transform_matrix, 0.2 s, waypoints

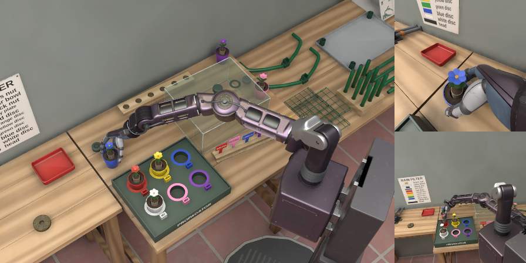R 694 50 50, -4 58 -81, 96 -19 -19, 62, tips 13 2 105, 20 77 106, 6 77 106, -8 34 55, -18 33 50. Base. Camera 28 824 1511, 25 -55 -80, -89 -45 3
matrix: 0.266 0.963 -0.042 0.694 0.790 -0.193 0.581 0.050 0.552 -0.188 -0.813 0.050; gripper: 0.062; thumb: 0.013 0.002 0.105; index: 0.020 0.077 0.106; middle: 0.006 0.077 0.106; ring: -0.008 0.034 0.055; little: -0.018 0.033 0.050
base: 0.000 0.000 0.000

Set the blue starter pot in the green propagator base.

matrix: 0.269 0.962 -0.045 0.694 0.795 -0.195 0.574 0.050 0.544 -0.190 -0.818 0.050; gripper: 0.050; thumb: 0.013 0.008 0.105; index: 0.020 0.070 0.106; middle: 0.006 0.070 0.106
